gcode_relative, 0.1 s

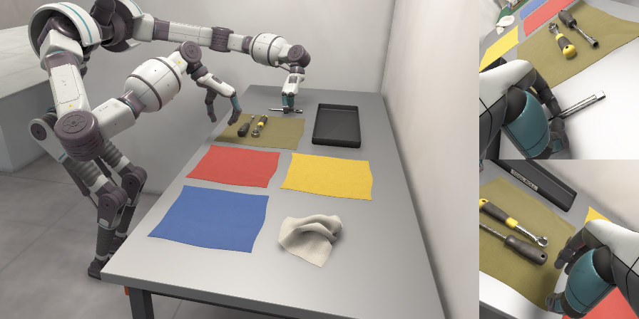R 655 -163 943, 0 0 -100, 100 2 0, 45, tips 21 26 153, 30 91 155, 6 91 154. L 849 190 858, 0 0 -100, 0 100 0, 0, tips 25 -43 133, 27 -69 134, 9 -55 82. Base. Camera 1040 -1446 1435, -22 87 -44, 97 24 0

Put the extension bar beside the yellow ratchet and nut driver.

T1 G91 G1 X0.0 Y0.0 Z0.0 A0.0 B0.0 C0.0 S44.9
